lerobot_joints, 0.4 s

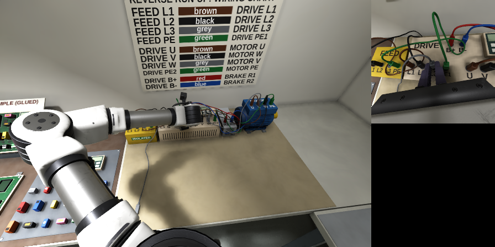R joints -49 102 103 120 132 74 82, 805 -23 104, 68 19 -70, 26 -97 0, 11. Torso joints 664. Base. Head -6 43. Camera 251 -8 609, 72 -7 -69, -10 -100 0
{"j1.pos": -49.1, "j2.pos": 102.5, "j3.pos": 102.6, "j4.pos": 120.2, "j5.pos": 132.4, "j6.pos": 74.1, "j7.pos": 81.9, "grip.pos": 10, "t1.pos": 664.5, "forward.pos": 0.0, "left.pos": 0.0, "turn_left.pos": 0.0, "pan.pos": -5.7, "tilt.pos": 43.5}

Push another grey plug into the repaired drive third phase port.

{"j1.pos": -48.5, "j2.pos": 101.3, "j3.pos": 104.0, "j4.pos": 118.7, "j5.pos": 132.6, "j6.pos": 73.0, "j7.pos": 82.3, "grip.pos": 0, "t1.pos": 662.2, "forward.pos": 0.0, "left.pos": 0.0, "turn_left.pos": 0.0, "pan.pos": -5.7, "tilt.pos": 43.5}
